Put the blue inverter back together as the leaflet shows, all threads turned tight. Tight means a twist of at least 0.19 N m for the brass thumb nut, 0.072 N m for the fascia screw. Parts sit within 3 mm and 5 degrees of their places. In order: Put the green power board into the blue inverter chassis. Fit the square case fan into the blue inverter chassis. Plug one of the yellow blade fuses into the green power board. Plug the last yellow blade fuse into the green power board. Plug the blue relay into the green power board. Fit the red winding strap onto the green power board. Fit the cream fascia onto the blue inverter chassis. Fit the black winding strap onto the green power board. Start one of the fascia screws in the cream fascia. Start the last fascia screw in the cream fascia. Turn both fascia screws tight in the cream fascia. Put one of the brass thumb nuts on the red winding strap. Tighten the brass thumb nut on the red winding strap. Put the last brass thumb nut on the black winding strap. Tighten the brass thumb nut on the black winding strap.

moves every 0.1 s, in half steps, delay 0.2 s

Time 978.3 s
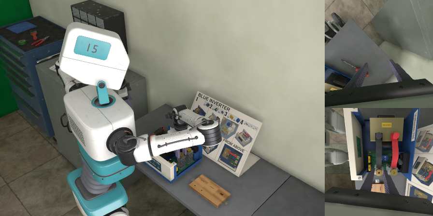C534 R514787569500600500577500564031e537696502 L445770661520594527484476596080e359707663

R500500500500392500500e500502500
R500500500500392500500
R500500500500392500500
R500500500500392500500e500502500
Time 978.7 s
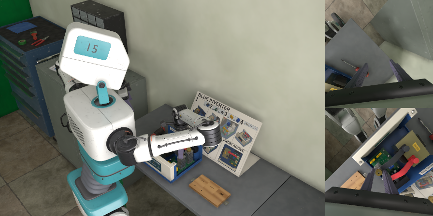C534 R513787570500600500504500600031e537697502 L445771661520594527484476596080e359707663

R500500500498392500500
R500500500498392500500
R500500500500400500469
R500500498500438500500e500496498
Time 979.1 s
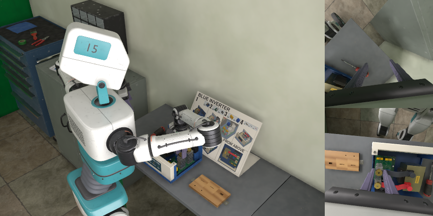C534 R514787569500600500429500571031e537697502 L445771661520594527484476596080e359707663

R500500500500478500500
hold
R500500500
hold
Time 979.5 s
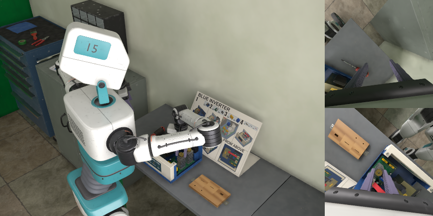C534 R514787569500600500404500529031e537697502 L445770661520594527484476596080e359707663

R500500500500508500500
R500500500500550500500
R500500500500594500500
R500500500500614500500e500496498
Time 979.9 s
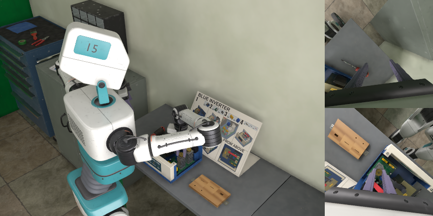C534 R514787570500600500405500531023e537697502 L445771661520594527484476596080e359707663

R500500500500618500500
R500500500500616500500
R500500500500616500500e500494498
R500500500500618500500
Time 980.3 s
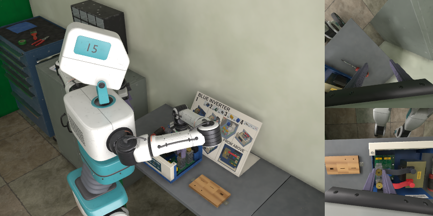C534 R514787570500600500456500590023e537697502 L445771661520594527484476596080e359707663

R500500500500618500500
R500500500500618498500e500494500
R500500500500616498500
R500500500500616500500
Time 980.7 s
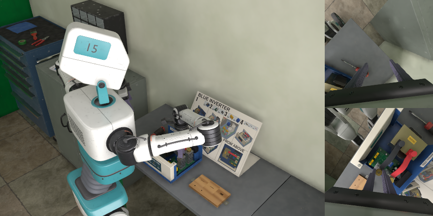C534 R514787569500600500543500590023e537697502 L445771661520594527484476596080e359707663

R500500500500618500500e498492502
R500500500500618498500
R500500500500618498500
R500500500500616498500
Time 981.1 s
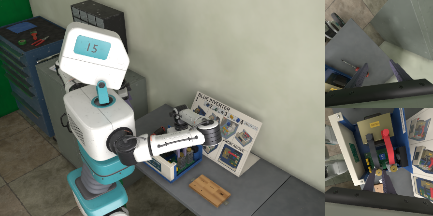C534 R514787569500600500597500523023e537695502 L445771661520594527484476596080e359707663

R500500500500616498500e498490506
R500500500500618498500
R500500500500618500500
R500500500500616500500
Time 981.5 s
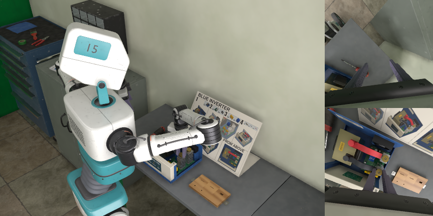C534 R513787569500600500579500438023e536694503 L445770661520594527484476596080e359707663

R500500500500616500500e498492506
R500500500500618500500
R500500500500618500500
R500500500500618500500
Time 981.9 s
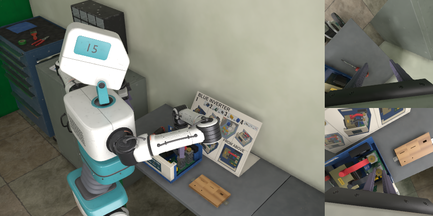C534 R513787570500600500501500400023e536693503 L445770661520594527484476596080e359707663

R500500500500610500510e498490504
R500500500500568500508
R500500500500524500500
hold
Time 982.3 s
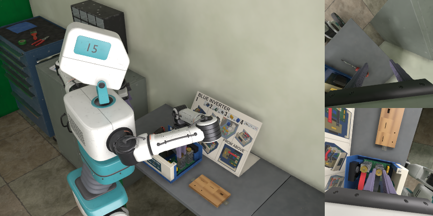C534 R513787570500600500424500435023e536692503 L445771661520594527484476596080e359707663

hold
hold
hold
hold
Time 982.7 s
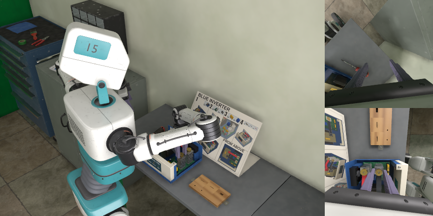C534 R514787570500600500417500444031e536692504 L445771661520594527484476596080e359707663

R500500500500450500500
R500500500500400500500
R500500498500384500500
R502500500500384500500
R500500500500384500500e500500500
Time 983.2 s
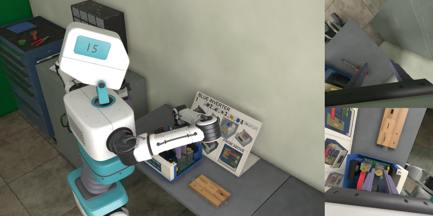C534 R513787570500600500443500418031e536693503 L445771661520594527484476596080e359707663

R500500500500382498500
R500500500500382498500
R500500500500384500500
R500500500500384500500
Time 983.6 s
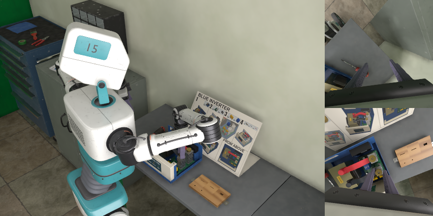C534 R514787569500600500529500404031e536693503 L445771661520594527484476596080e359707663

R500500500500382500500e500500500
R500500500500382500500
R500500502500384500500
R500500500500384500500
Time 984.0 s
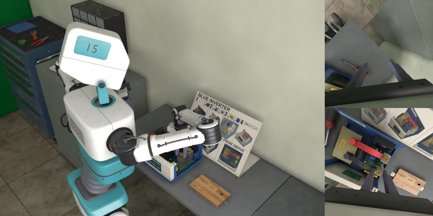C534 R514787569500600500597500474031e537695502 L445770661520594527484476596080e359707663

R500500500498382500500e500500502
R500500500498382500500
R500500500500384500500
R500500498500384500500
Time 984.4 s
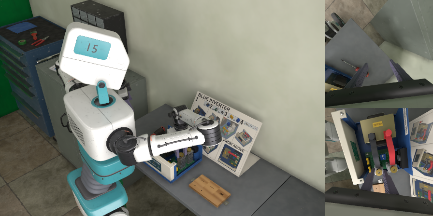C534 R513787569500600500587500550031e537696502 L445771661520594527484476596080e359707663

R500500500500382500500e500500500
R500500502500382500500
R500498500500384500500
R500500498498384500500
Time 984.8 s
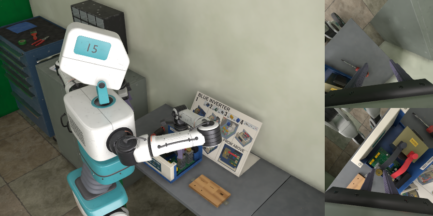C534 R513787569500600500515500599031e537697502 L445770661520594527484476596080e359707663

R500500500498382500500e500502504
R500500502500382500500
R500500500500392500469
R500500498500432500500
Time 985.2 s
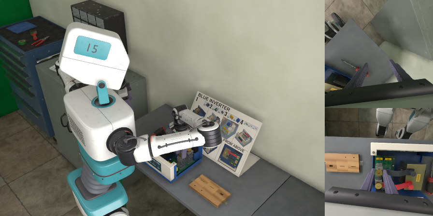C534 R514787569500600500432500574031e537697502 L445771661520594527484476596080e359707663

Re500496500
hold
R500500500500508500500
R500500500500550500500
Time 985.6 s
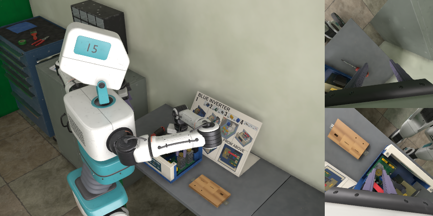C534 R514787569500600500404500530024e537698501 L445770661520594527484476596080e359707663

R500500500500596500500e498494506
R500500500500614500500
R500500500500616500500
R500500500500616500500
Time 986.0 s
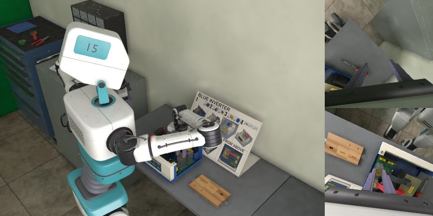C534 R514787569500600500422500563023e537697502 L445771661520594527484476596080e359707663

R500500500500618500500e500496502
R500500500500618500500
R500500500500616500500
R500500500500616500500e498492504
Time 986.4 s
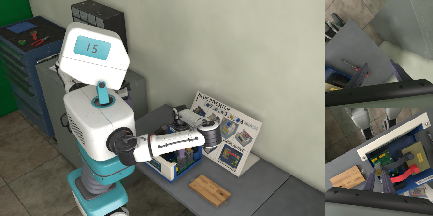C534 R514787569500600500500500600023e537697502 L445770661520594527484476596080e359707663

R500500500500618500500
R500500500500618500500
R500500500500618500500
R500500500500618500500e500496498
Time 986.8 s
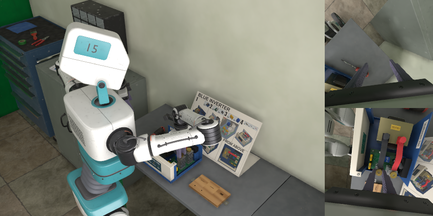C534 R514787570500600500578500562023e537696503 L445771661520594527484476596080e359707663

R500500500500616498500
R500500500500616498500
R500500500500618500500e498490504
R500500500500618500500
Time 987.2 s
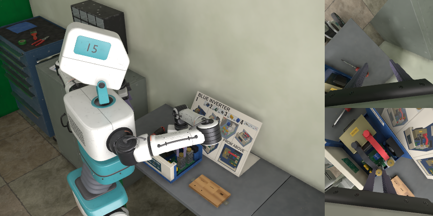C534 R514787570500600500598500478023e537695503 L445770661520594527484476596080e359707663

R500500500500616498500
R500500500500616498500
R500500500500618500500
R500500500500618500500e498490502
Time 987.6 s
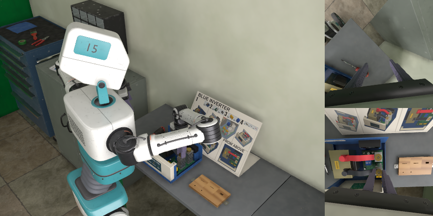C534 R514787570500600500544500410023e536694503 L445771661520594527484476596080e359707663

R500500500500616500500
R500500500500616500500
R500500500500610500510
R500500500500570500508
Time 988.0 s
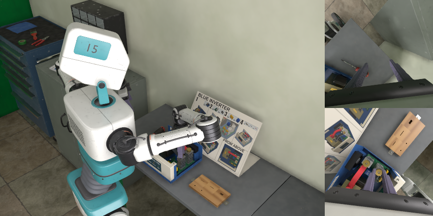C534 R514787569500600500457500410023e536693503 L445771661520594527484476596080e359707663

R500500500500526500500
hold
hold
hold
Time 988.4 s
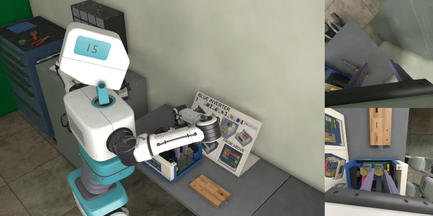C534 R514787569500600500417500445033e536692503 L445771661520594527484476596080e359707663

hold
hold
R500500500500454500500e500496500
R500500500500408500500
R500500500500392500500
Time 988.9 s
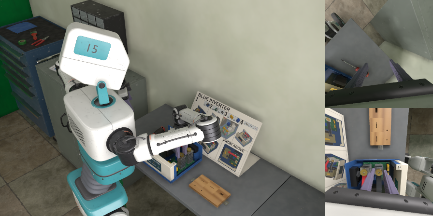C534 R514787569500600500417500445031e536692503 L445771661520594527484476596080e359707663

R500500500500390500500
R500500500500392500500e500500500
R500500500500392500500
R500500500500390500500
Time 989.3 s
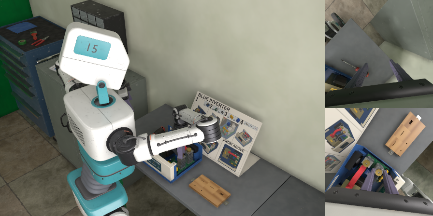C534 R514787570500600500478500402031e536693503 L445771661520594527484476596080e359707663

R500500500500392500500
R500500500500392500500
R500500500500392500500e500500498
R500500500500392500500
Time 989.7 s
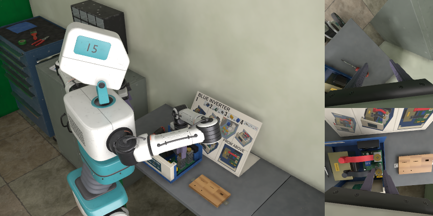C534 R514787569500600499557499418031e536694503 L445771661520594527484476596080e359707663

R500500500500390500500
R500500500500390502500
R500500500500392502500e500500500
R500500500500392500500
